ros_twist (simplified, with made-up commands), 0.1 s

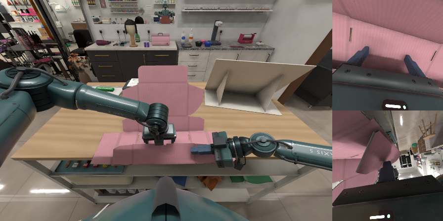R 347 -106 892, 17 89 -43, -98 19 1, 0. L 412 27 857, 24 1 -97, 5 -100 0, 100. Base. Head 0 41. Camera 112 0 1298, 75 0 -66, 0 -100 0

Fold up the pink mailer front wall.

right_twist: {linear: {x: 0.010, y: -0.004, z: -0.003}, angular: {x: 0.00, y: 0.00, z: 0.00}}
right_gripper: {position: 0.000}
left_twist: {linear: {x: 0.000, y: 0.000, z: 0.000}, angular: {x: 0.00, y: 0.00, z: 0.00}}
left_gripper: {position: 0.100}
cmd_vel: {linear: {x: 0.000, y: 0.000}, angular: {z: 0.00}}
head: {pan: 0.00, tilt: 0.00}
